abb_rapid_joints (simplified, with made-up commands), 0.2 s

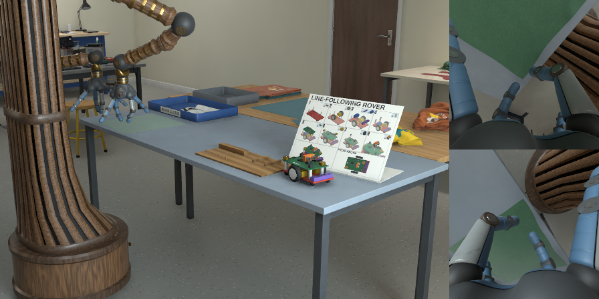R joints 37 68 -145 127 35 -68 16, 292 -117 850, 0 0 -100, -14 99 0, 36, tips 0 -27 179, 143 0 160, 0 28 179, -146 0 157. L joints -50 -32 17 128 9 -97 114, 300 163 851, 0 0 -100, -21 -98 0, 36, tips 0 28 179, 146 0 158, 0 -28 179, -146 0 157. Torso joints 544. Base. Camera -1114 -2597 1467, 61 74 -27, 77 -64 -1
T_ROB_R: MoveAbsJ [36.7,68.0,-145.4,127.0,34.6,-67.5,15.7], v10, fine, tool0;
T_ROB_R: g_MoveTo 35.6;
T_ROB_R: Set_thumb [0.0,-27.4,179.1];
T_ROB_R: Set_index [143.3,-0.3,160.1];
T_ROB_R: Set_middle [0.2,27.8,179.0];
T_ROB_R: Set_ring [-145.7,-0.1,157.3];
T_ROB_L: MoveAbsJ [-49.6,-31.7,17.1,128.1,9.0,-97.4,114.0], v10, fine, tool0;
T_ROB_L: g_MoveTo 35.6;
T_ROB_L: Set_thumb [0.0,27.5,178.9];
T_ROB_L: Set_index [146.1,-0.1,157.5];
T_ROB_L: Set_middle [0.0,-27.7,178.9];
T_ROB_L: Set_ring [-146.4,0.1,157.1];
Set_torso [544.3];
Set_base [0.0,0.0,0.0];

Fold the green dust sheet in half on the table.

T_ROB_R: MoveAbsJ [36.9,67.6,-146.1,126.2,34.0,-66.9,15.5], v20, fine, tool0;
T_ROB_R: g_MoveTo 35.8;
T_ROB_R: Set_index [147.0,-0.3,156.4];
T_ROB_R: Set_middle [0.2,28.2,179.2];
T_ROB_R: Set_ring [-145.7,-0.1,157.6];
T_ROB_L: MoveAbsJ [-49.5,-31.6,16.8,127.2,8.8,-96.5,113.9], v20, fine, tool0;
T_ROB_L: g_MoveTo 35.8;
T_ROB_L: Set_thumb [0.0,26.5,178.1];
T_ROB_L: Set_index [146.2,-0.1,157.8];
T_ROB_L: Set_middle [0.0,-28.0,179.0];
T_ROB_L: Set_ring [-146.2,0.1,157.3];
Set_base [0.0,0.2,0.0];
